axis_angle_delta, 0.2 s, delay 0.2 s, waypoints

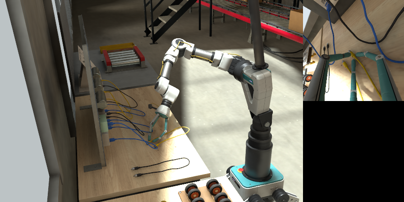R 711 44 19, 57 47 -67, -52 -43 -74, 20, tips 0 -17 200, 14 8 200, -14 8 200. Base. Camera 1005 1561 986, -18 -88 -43, -97 23 -7

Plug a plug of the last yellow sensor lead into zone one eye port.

position: 0.1 0.0 -0.9; rotation: 0.51 -0.53 -0.68 0.8; gripper: 0.4; thumb: 0.0 0.7 0.0; index: -0.7 -0.4 0.0; middle: 0.7 -0.4 0.0
base: 0.0 0.0 0.0
